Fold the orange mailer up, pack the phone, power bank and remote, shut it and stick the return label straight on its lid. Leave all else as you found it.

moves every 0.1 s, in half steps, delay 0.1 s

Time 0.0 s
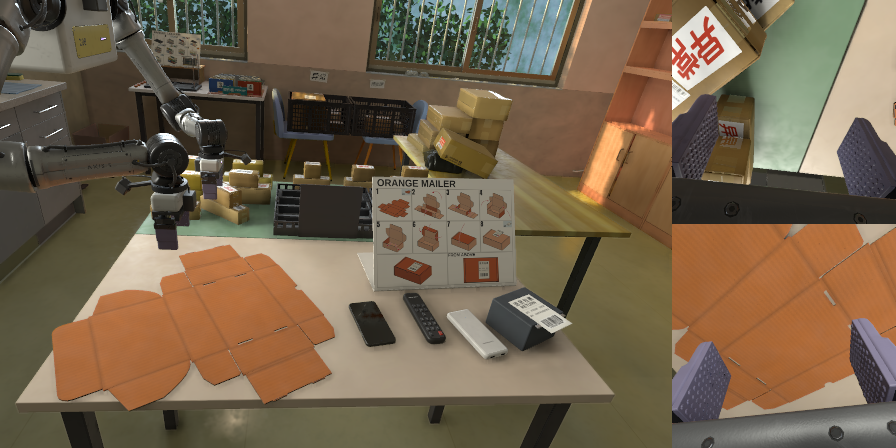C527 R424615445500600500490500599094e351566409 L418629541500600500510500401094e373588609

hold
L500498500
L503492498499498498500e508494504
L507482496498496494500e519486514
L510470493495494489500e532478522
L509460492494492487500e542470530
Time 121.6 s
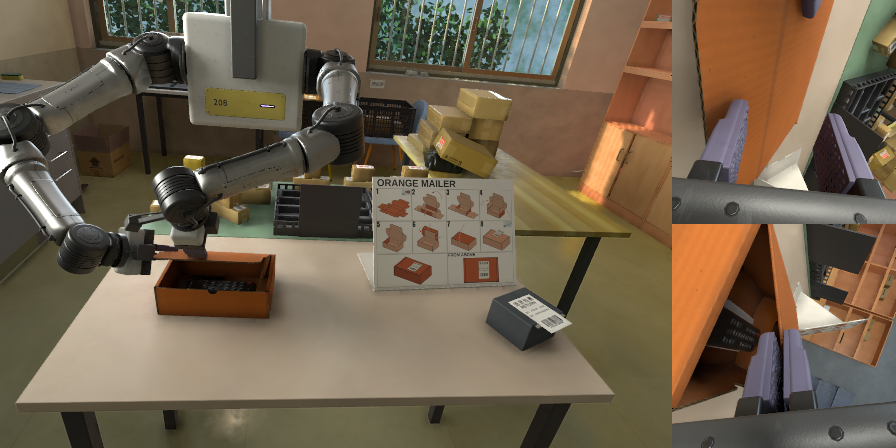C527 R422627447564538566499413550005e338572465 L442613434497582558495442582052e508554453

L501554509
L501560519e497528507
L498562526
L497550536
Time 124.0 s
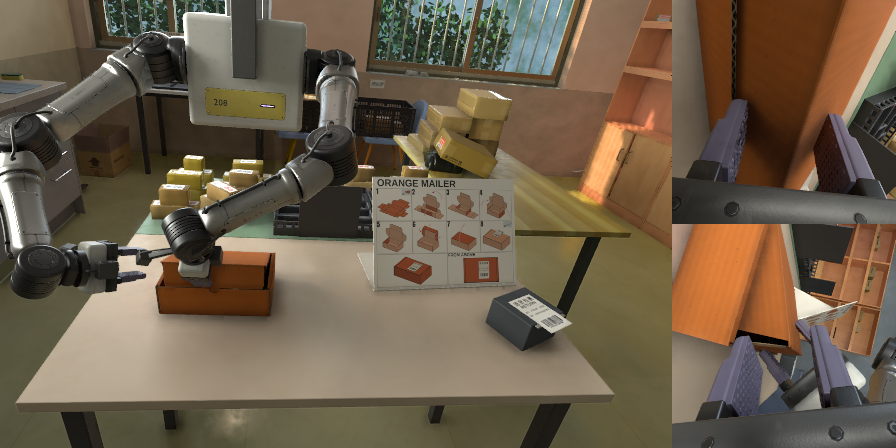C527 R411626433564528571498408539040e344576463 L441633441496582557494443582053e506565456

R498498504496498501520 L499504503496500501500
R494492513483492507500 L501508502480498499500
R489486519472486512500 L501510497467498498517e524474493
R487482521467484512500 L501510490463498498500e518468491
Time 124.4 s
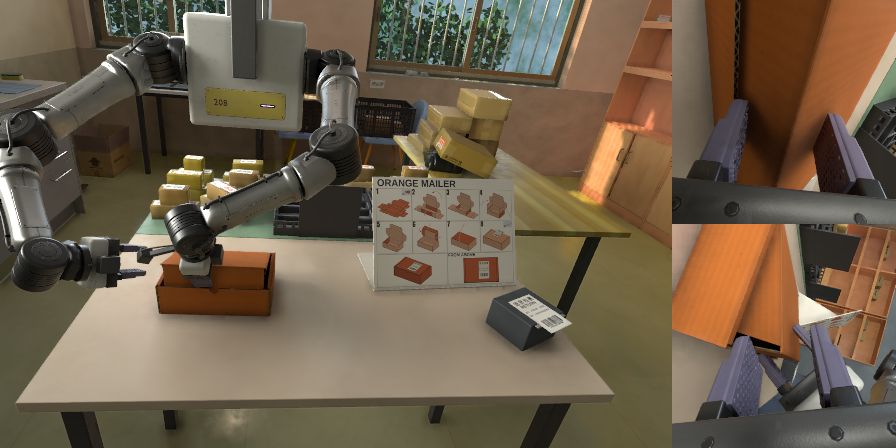C527 R410624436558539571499413549040e339572463 L441634441497589546493454588053e509562456

R489480519466484511500 L501512483464500497500
R490480521467484512500 L502516482466500496500
R488482522467484512500 L501522487472500497500
R488484522469484511500 L502526492484500498500
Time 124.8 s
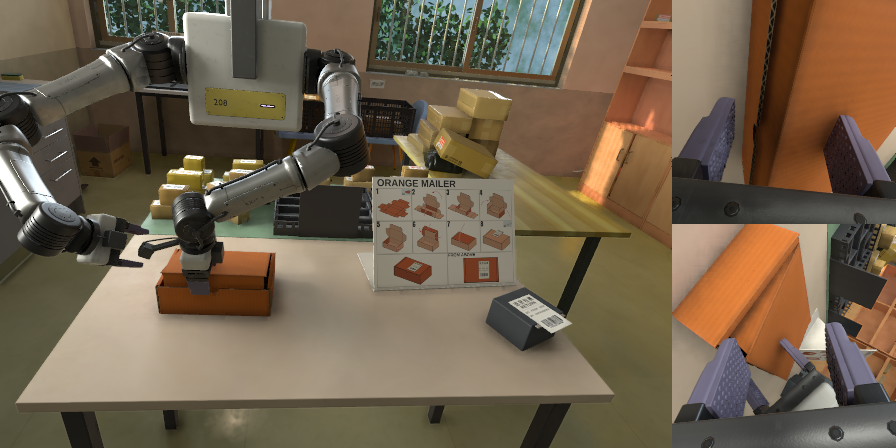C527 R407620440546562564499428569060e332564465 L441637437498597523492477597070e511558455

R490482521469486511500e474464508 L501526494
R490482521467486512500e474460508 L501524497
R489482519467484512500 L500520500
R490482521467484512500
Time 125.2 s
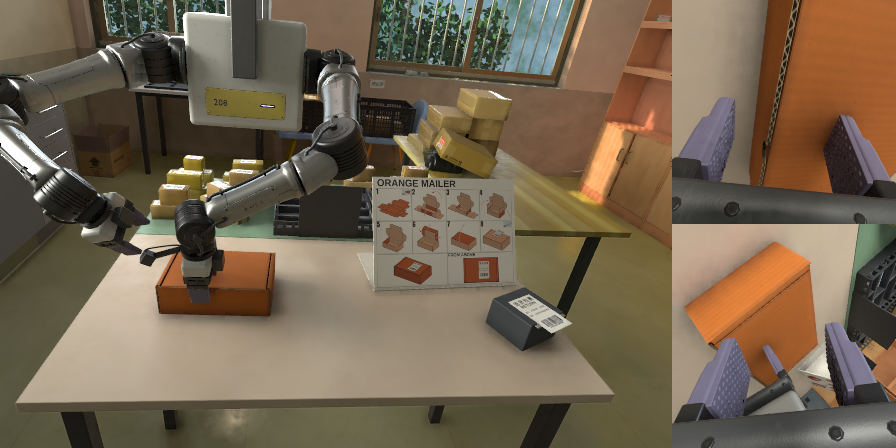C527 R405616445533580551496447585060e326556467 L441642437499598521492479597070e510561455

R492484517472486509500
R495492511
hold
R500500500500500500500
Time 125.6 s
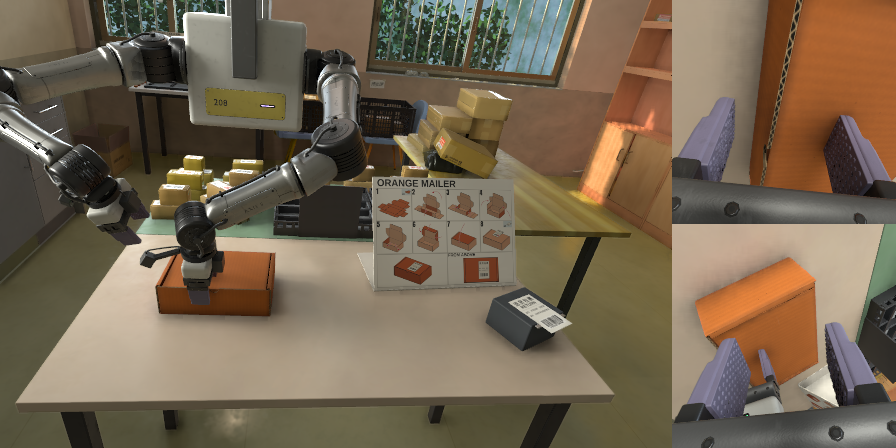C527 R404614447526587542493458591060e324553469 L441642437499598522492478597070e510561455

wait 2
R504498509488498508500 L504458499498500501461
R508494519477496516500 L510418501501500502500e528444488
R510492522471496517500 L531418499513500501500e539452493
R510492522471496517500 L549444501527500501500e542480501
